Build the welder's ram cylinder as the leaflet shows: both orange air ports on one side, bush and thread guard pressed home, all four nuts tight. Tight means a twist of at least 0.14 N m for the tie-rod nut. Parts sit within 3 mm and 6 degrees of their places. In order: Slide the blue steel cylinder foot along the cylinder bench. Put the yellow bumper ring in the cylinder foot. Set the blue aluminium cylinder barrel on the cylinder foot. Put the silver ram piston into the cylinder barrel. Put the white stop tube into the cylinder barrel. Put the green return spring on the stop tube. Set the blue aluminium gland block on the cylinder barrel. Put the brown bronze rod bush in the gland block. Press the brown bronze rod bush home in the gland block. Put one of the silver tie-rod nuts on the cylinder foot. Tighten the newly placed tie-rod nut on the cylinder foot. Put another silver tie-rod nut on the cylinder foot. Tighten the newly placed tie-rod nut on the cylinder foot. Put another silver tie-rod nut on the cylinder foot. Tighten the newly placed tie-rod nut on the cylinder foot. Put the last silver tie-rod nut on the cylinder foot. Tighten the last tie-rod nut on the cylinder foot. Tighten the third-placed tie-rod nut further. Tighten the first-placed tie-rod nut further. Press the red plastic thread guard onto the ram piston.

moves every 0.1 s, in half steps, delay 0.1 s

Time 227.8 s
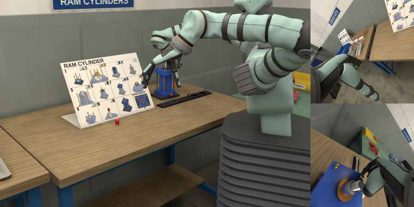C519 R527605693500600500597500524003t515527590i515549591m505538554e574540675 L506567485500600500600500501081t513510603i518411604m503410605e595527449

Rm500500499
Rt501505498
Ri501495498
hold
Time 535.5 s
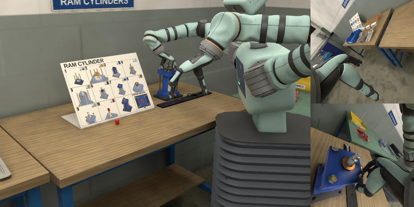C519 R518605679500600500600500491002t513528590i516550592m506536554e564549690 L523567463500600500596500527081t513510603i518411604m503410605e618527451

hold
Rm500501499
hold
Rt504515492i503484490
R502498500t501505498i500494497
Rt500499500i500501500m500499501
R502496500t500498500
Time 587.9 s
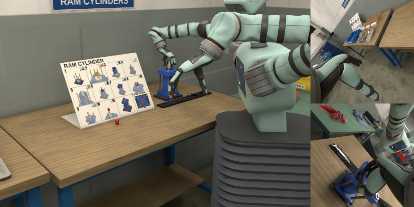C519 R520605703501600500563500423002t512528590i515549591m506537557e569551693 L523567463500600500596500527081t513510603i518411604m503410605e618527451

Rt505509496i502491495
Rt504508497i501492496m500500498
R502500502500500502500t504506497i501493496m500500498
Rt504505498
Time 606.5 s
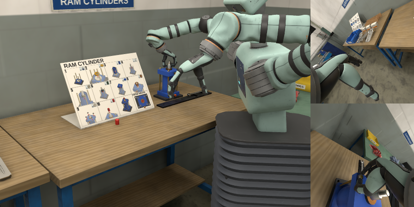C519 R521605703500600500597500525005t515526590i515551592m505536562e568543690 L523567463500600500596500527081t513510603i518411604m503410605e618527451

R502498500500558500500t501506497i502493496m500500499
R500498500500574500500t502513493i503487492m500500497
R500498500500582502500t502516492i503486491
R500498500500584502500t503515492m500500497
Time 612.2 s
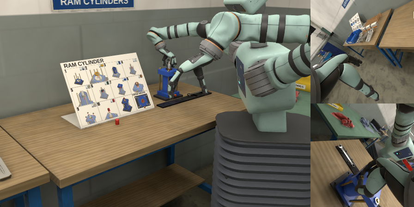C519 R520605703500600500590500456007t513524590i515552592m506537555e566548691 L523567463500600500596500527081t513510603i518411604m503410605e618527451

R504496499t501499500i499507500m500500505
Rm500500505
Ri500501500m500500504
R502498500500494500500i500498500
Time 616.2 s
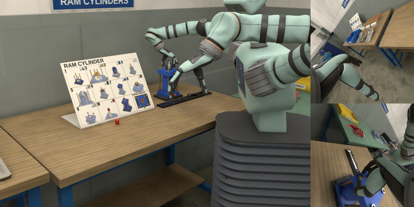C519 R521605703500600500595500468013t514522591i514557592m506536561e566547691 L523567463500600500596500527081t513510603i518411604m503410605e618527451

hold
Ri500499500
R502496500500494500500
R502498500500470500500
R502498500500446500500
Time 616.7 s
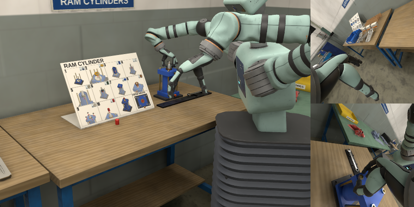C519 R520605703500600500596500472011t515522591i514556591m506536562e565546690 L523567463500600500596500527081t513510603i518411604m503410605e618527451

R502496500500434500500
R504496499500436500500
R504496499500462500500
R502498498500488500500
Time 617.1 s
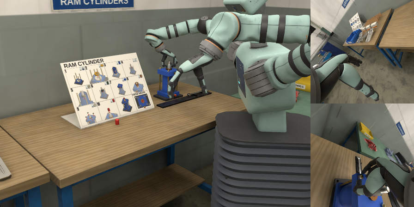C519 R521605703500600500598500517011t515523591i514556591m506536562e568543690 L523567463500600500596500527081t513510603i518411604m503410605e618527451

hold
hold
R502496500t500502500i500497500
Rt500504500i500495500
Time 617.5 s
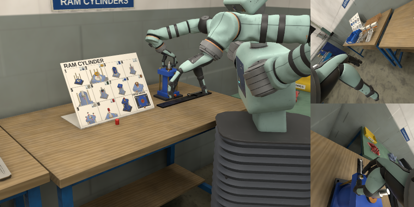C519 R520605703500600500598500519011t515523591i514556591m506536562e567543690 L523567463500600500596500527081t513510603i518411604m503410605e618527451

hold
R502498500500506502500t500503499i501495500
R502498500500530502500t500502500
R502496500500554500500t500499500i500499500
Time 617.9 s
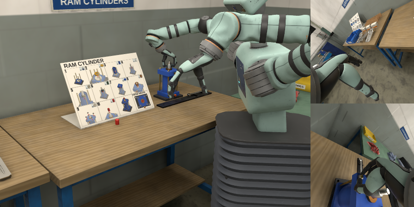C519 R520605703499600500600501509004t515526591i515550592m506536562e567544690 L523567463500600500596500527081t513510603i518411604m503410605e618527451

R500496500500570500500t500503498i500496498
R500498500500578500500t501511494i502489494m500500498
R502498500500582500500t502516491i503485490m500500497
R502498500500580500500t502513493i503486491
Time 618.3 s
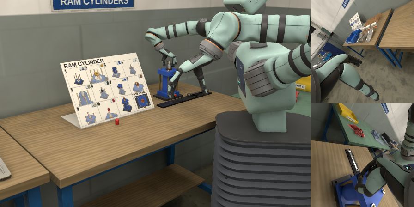C519 R520605703500600500588500453003t513527590i516550591m506536560e566548691 L523567463500600500596500527081t513510603i518411604m503410605e618527451

R502498500500574500500t504514493i503485492m500500497
R502498500500564500500t504513494i502487493m500500497
R502498502500538500500t504511495i502489494
Rt504510495i502490494m500500497
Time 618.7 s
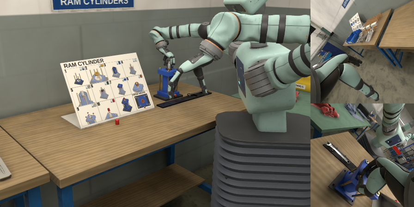C519 R520605703501600500559500419002t512528590i515549592m506536557e569552693 L523567463500600500596500527081t513510603i518411604m503410605e618527451

Rt504508496i502492495
R502500502500500502500t504506497i501493496m500500498
Rt504505498i501494497m500501498
hold
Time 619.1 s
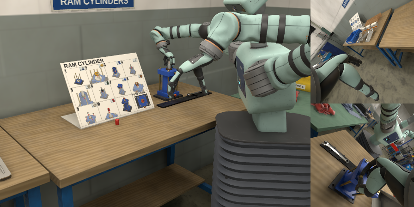C519 R520605703500600500558500419003t513527590i515549591m506537554e570552694 L523567463500600500596500527081t513510603i518411604m503410605e618527451

Rt503503499i501496498
R502500502500498500500t500501499i500499499m500499501
R504500501500492500500t499500500i500501500
R504500501500464500500t499498500i500501500
R504498499500436500500t500497500i500502500
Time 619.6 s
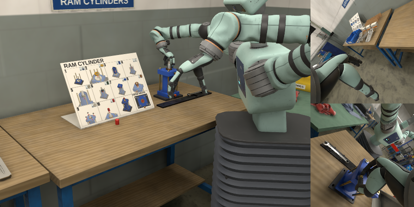C519 R520605703500600500563500422003t513527590i515550591m506536554e568551693 L523567463500600500596500527081t513510603i518411604m503410605e618527451

R502496498500424500500t500497500i499503500
R502496498500426500500t500495500i499506500m500500501
R502496498500454500500t501497501i499506500m500500504
Rt501499501i499504500m500500505
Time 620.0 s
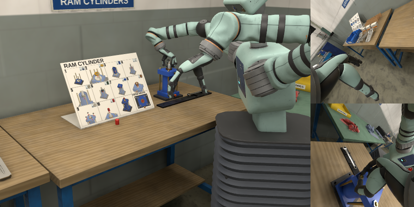C519 R520605703500600500593500464010t513523590i515554592m506536555e565547690 L523567463500600500596500527081t513510603i518411604m503410605e618527451

Ri500501500m500500505
Rm499500504
R502498500500494500500t501500500
R502498500500466500500
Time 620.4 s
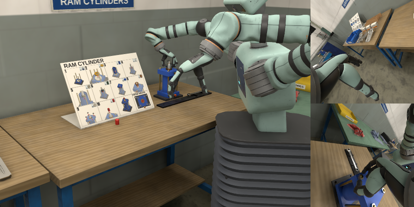C519 R520605703500600500595500467011t514523591i514556592m505536561e565547690 L523567463500600500596500527081t513510603i518411604m503410605e618527451

R504496499502438500500m500501501
R504496499502426500500
R504496497500430500500
R502498500500456500500
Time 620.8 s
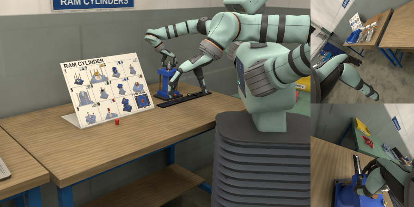C519 R520605703500600500599500513011t514522591i514556592m505537562e568543690 L523567463500600500596500527081t513510603i518411604m503410605e618527451

R502498500
hold
hold
Rt500503500i500497500
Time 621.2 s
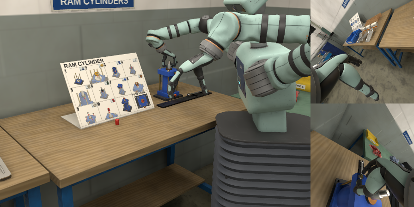C519 R520605703500600500597500525011t514523590i514556592m505537562e568543690 L523567463500600500596500527081t513510603i518411604m503410605e618527451

Rt500505500i500495500
hold
R502496500500506500500i500495500
R502496500500530500500t500499500i500498500
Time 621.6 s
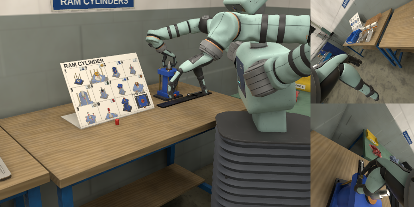C519 R521605703500600500597500525006t514526591i515552592m505537562e568543690 L523567463500600500596500527081t513510603i518411604m503410605e618527451

R502498500500558502500t501502498i501496498m500500499
R500498500500574502500t501509495i502491494m500500497
R500498500500582500500t502516491i503485490
R502498500500584500500m500500497
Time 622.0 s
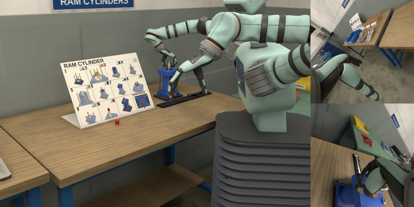C519 R520605703500600501598500479004t514527590i515550591m505537560e565546690 L523567463500600500596500527081t513510603i518411604m503410605e618527451

R502498500500584500500t503516492i503484491m500500497
R502498500500578500500t504515492i502485491
R502498502500568502500t505514493i502486492m500500497
R502498502498540502500t505512494i502489494
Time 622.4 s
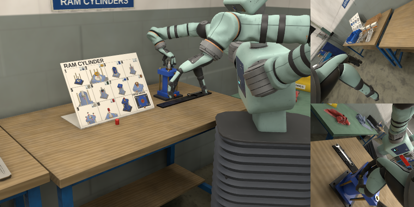C519 R520605703501600501568500427002t512528590i516549591m505537557e569551693 L523567463500600500596500527081t513510603i518411604m503410605e618527451

R502500502498514500500t505510495i501490495m500500498
R502500502500502500500t505509496i501491495m500500498
Rt505507497i502493496m500500498
Rt503505498i501495497
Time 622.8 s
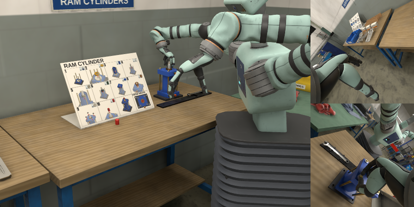C519 R520605703500600500559500419002t512528590i515549591m505537554e570552693 L523567463500600500596500527081t513510603i518411604m503410605e618527451

Rt500502499i500498499m500500501
R504500501500492500500t499499500i499500500
R504500501500464500500t499498500i500501500
R504500499500436500500t500497500i500502500
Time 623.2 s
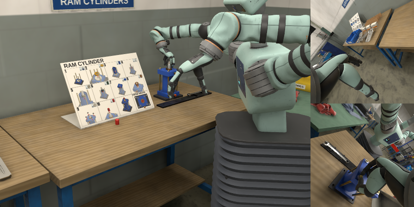C519 R520605703500600500563500423003t512527590i515550591m505537555e568551693 L523567463500600500596500527081t513510603i518411604m503410605e618527451

R502498500500424500500t500497501i500503500
R502496498500426500500t500495501i499506500m500500501
R504496497500454500500t501497501i499506500m500500504
Rt502499500i499504500m500500505
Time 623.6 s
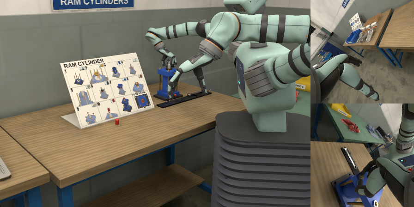C519 R520605703500600500594500465010t512523590i515554591m505537555e565547690 L523567463500600500596500527081t513510603i518411604m503410605e618527451

Rt502500500i500501500m500500505
Rm500500504
R502498500500496500500
R502496500500468500500
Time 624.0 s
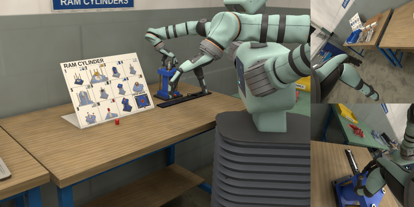C519 R520605703500600500595500468012t514522590i514557591m505537561e565547690 L523567463500600500596500527081t513510603i518411604m503410605e618527451

R502496498500438502500
R504498497502424502500
R504496499502428500500
R502496500500456500500
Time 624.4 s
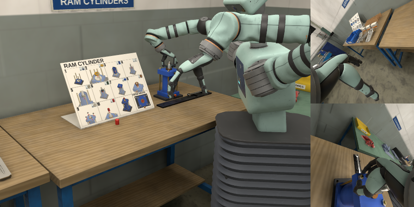C519 R520605703500600500599500514012t514522590i514556591m505537562e568543690 L523567463500600500596500527081t513510603i518411604m503410605e618527451

hold
hold
Rt501503500i500497500
Rt501505500i501495500
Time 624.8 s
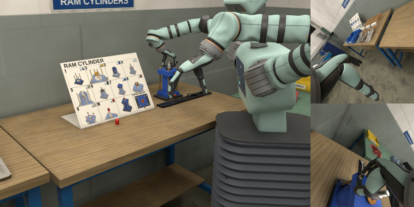C519 R520605703500600500597500526012t514522590i514556591m505537562e568543690 L523567463500600500596500527081t513510603i518411604m503410605e618527451

R504496499500502500500
R504496499500506500500i500495500
R502496500500530500500t499500500i500497500
R500498500500558500500t500502498i500496498
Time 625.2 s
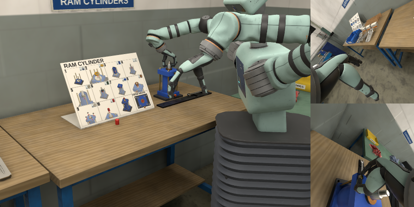C519 R521605703500600500598500521005t515526591i515551592m505537562e567543690 L523567463500600500596500527081t513510603i518411604m503410605e618527451

R500498500500574500500t501509495i502491495m500500498
R502498500500582500500t502515491i503486490m500500497
R502498500500586500500i503486491
R502498500500584500500t504516492i503484491m500500497
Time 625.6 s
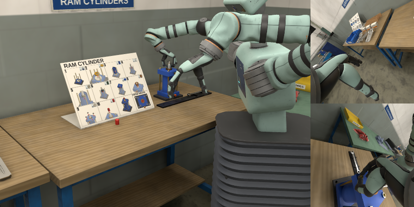C519 R520605703500600500593500464004t513527590i516550591m505537560e566548691 L523567463500600500596500527081t513510603i518411604m503410605e618527451

R502498500500578500500t504515493i502485492
R502498502500568500500t504514493i502487493m500500497
R503498504500540502500t505512494i502490494
R504500503500514502500t505509495i501491495m500500497
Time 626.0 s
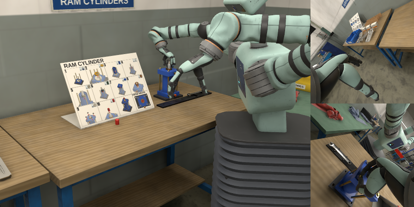C519 R520605702501600500561500421002t512528590i517548591m505537557e569552693 L523567463500600500596500527081t513510603i518411604m503410605e618527451

Rt505507497i500493496
Rt504506498i499494497m500500498
Rt503504499i500496498
Rt501501499i501498499m500500501
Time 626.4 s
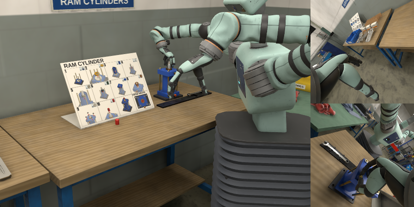C519 R520604703500600500558500419003t513528590i516549591m505537554e570552694 L523567463500600500596500527081t513510603i518411604m503410605e618527451

R502500502500492500500t499500500i501500500
R504500501500464500500t499498500i500501500
R504500499500436500500i500502500
R502500498500422500500t500497501i501503500
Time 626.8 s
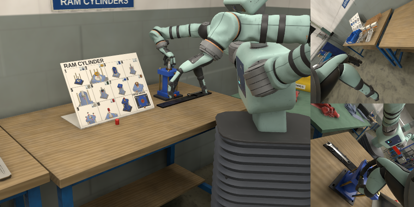C519 R520605703500600500572500431004t512527590i516550592m505537555e567550692 L523567463500600500596500527081t513510603i518411604m503410605e618527451

R502498498500426500500t500494502i500506500m500500501
R502496498500454500500t501494501i499507500m500500504
Rt502498500m500500505
Ri498502500m500500505
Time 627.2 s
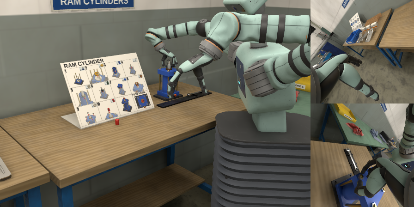C519 R520605703500600500594500467013t512521591i516556592m505537558e565547690 L523567463500600500596500527081t513510603i518411604m503410605e618527451

hold
R502498500500494500500t501501500i499499500m500500502
R502498500500468500500
R502496500502442500500
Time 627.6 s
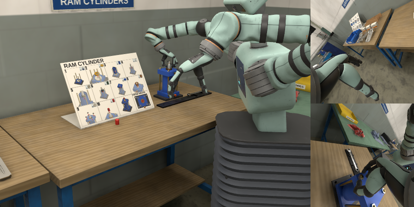C519 R520605703500600500596500472012t514522591i515557591m505537562e565546690 L523567463500600500596500527081t513510603i518411604m503410605e618527451

R504496499502430500500
R504496497500432500500
R504496497500458500500
R502498500
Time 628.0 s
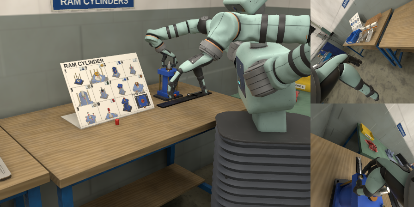C519 R520605703500600500598500520012t514522591i515557592m505537562e568543690 L523567463500600500596500527081t513510603i518411604m503410605e618527451

hold
hold
Rt500502500i500497500
Rt500504500i500495500
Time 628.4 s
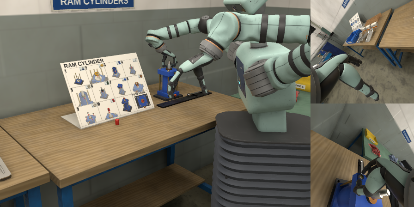C519 R520605703500600500597500523011t514522591i515557592m505537562e568543690 L523567463500600500596500527081t513510603i518411604m503410605e618527451

hold
R502496500500506502500t500503500i500495500
R502496500500530502500t500502500
R502498500500556500500t500502500
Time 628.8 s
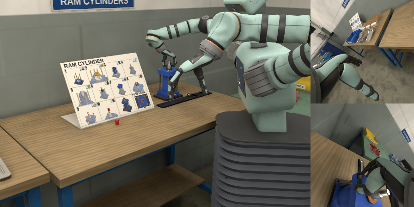C519 R520605703500600501598500517005t514526591i515551592m505537562e567544690 L523567463500600500596500527081t513510603i518411604m503410605e618527451

R500498500500572500500t500499499i500498499
R502498500500580500500t501506496i501492496m500500499
R502498500500582500500t502513493i503486492m500500497
R500498500498582500500t502515492i503485490
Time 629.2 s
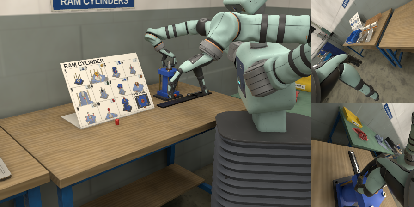C519 R520605703500600501593500462004t514527590i515550591m505537561e566548691 L523567463500600500596500527081t513510603i518411604m503410605e618527451

R500498500498576502500i503485491m500500497
R502498500500566500500t503513493i503486492m500500497
R502498500500538500500t504512495i502488494
Rt504510495i501489494m500500497
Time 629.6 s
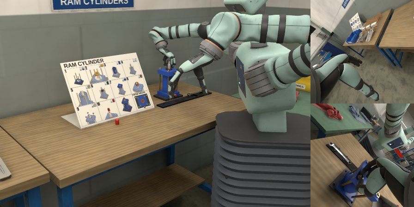C519 R520605703501600500561500420003t512527590i516549591m505537557e570552693 L523567463500600500596500527081t513510603i518411604m503410605e618527451

Rt505509496i502491495
R502498502500500500500t504507497i501493496m500500498
Rt503505498i497494497m500500498
Rt502503499i499496498
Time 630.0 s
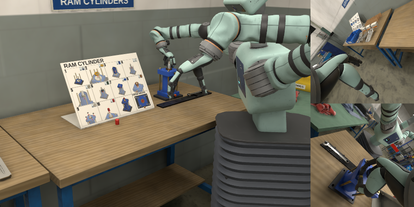C519 R520605703501600500559500419002t513528590i517548592m505537555e570552694 L523567463500600500596500527081t513510603i518411604m503410605e618527451

Rt501501500i501498499m500500501
R502500500500494500500t500499500i502500500
R502500500500466500500t500498500i502501500
R502498500500436502500t500498500i501502500
